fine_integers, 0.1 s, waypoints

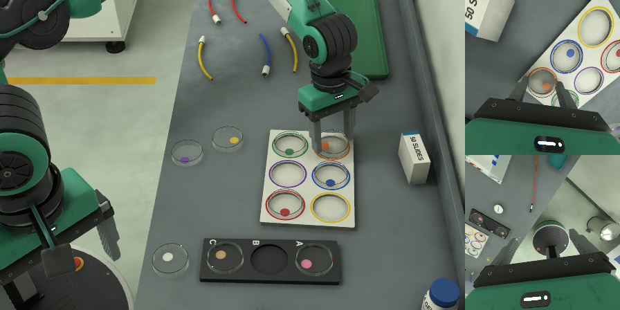R 577 25 1125, 0 0 -100, 0 -100 0, 110. L 453 601 853, 14 -4 -99, -26 -97 0, 59. Camera 999 -64 1685, -55 43 -71, 66 75 -6
57747,2451,112497,31400,-7,-31,11000,45259,60131,85295,30829,-4085,2330,5913

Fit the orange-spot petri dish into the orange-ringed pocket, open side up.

57750,2441,112508,31411,-8,-14,11000,45303,60117,84955,30718,-4070,2894,5509
